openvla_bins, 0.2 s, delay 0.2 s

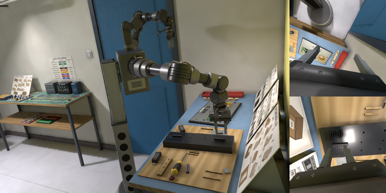R 423 195 1312, 15 94 30, -95 5 31, 36. L 225 -422 2002, 15 94 30, 28 -33 90, 110. Base. Camera 738, -15 -94 -30

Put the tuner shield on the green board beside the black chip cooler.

119 142 89 126 121 126 83 128 128 128 128 128 128 255 128 128 128
